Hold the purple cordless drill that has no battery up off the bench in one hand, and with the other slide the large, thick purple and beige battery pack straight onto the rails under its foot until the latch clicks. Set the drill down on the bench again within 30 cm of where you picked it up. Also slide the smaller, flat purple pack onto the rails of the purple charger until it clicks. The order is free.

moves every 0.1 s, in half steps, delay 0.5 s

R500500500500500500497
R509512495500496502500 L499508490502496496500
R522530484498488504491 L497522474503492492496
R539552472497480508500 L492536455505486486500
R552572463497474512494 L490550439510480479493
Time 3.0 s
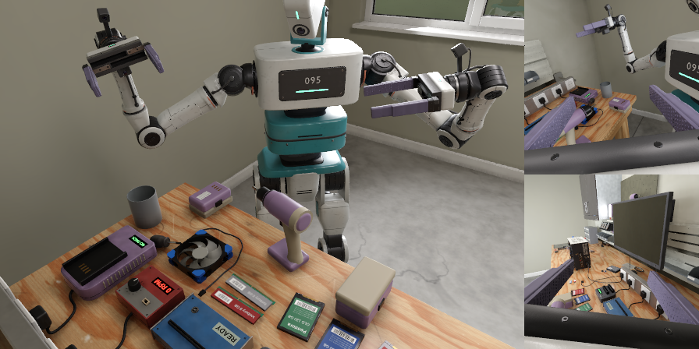C533 R427560439546510412412519456128e403627513 L560586462402517509509500600128e640631504

R558582459497470512500 L491556431510476475500
R560584458495466512494 L491558429510474475500
R560584458495466514500 L493556429510474475500
R560586458497466514494 L493556431510476475495
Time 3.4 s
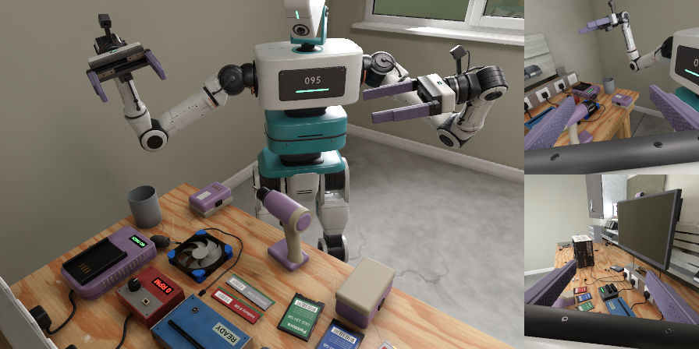C533 R431564437551510414414516451119e405629512 L559590458402521505505499600128e641630504

R560586460497466514500e529516475 L493556431509476475500
R560586460495468514494e529512469 L493556431509474475500
R560586460494468516500e527506467 L494556433510474475500
R558586461494466516494e526498460 L496556435510474475495
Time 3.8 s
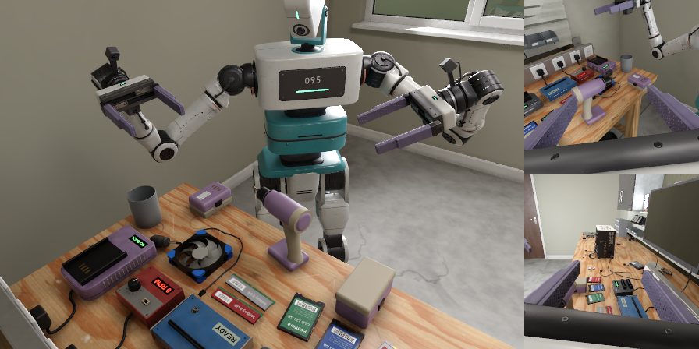C533 R443582428568513428427507432107e411638510 L557602443408538491487491599121e641626502

R558586463497466514500e526494456 L494554435509474475500
R560586464497466514496e529490453 L494554433509476475500
R561584468494466516500e533486449 L496554433510476475500
R561580474494468516496e537482447 L496554435510474475495
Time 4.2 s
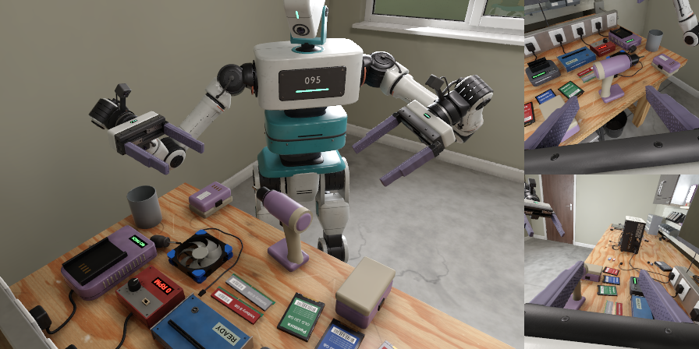C533 R457601419583518447447498416095e417642505 L555614428420556479467488594116e638622497

R562576480494468516500 L496554435509474475500
R562572486494466516500 L496554435508476477497
R563564496494466516500 L496556435510476477500
R564556506494466516500 L496554435510476477500
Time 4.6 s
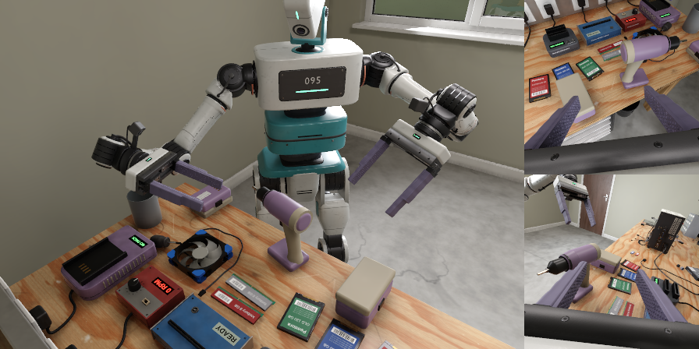C533 R470619411592526470472490405085e424641495 L554626414436571471448489585111e632617490

R563548516496466516500 L497544447508480479500
R560542522497468514500e531476469 L498532462504484484500
R552534519495472512500 L498520478501490492500
R539526514497480510500 L499508490500496496500
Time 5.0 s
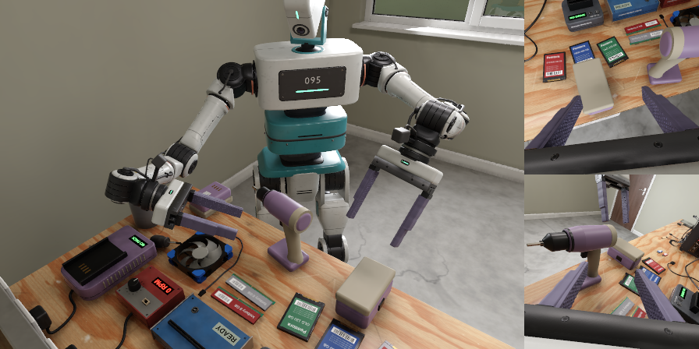C533 R484636407593535493499484401081e432636483 L554638400456584467432493573103e621611482

R521514508497488506500
R508506505
hold
hold
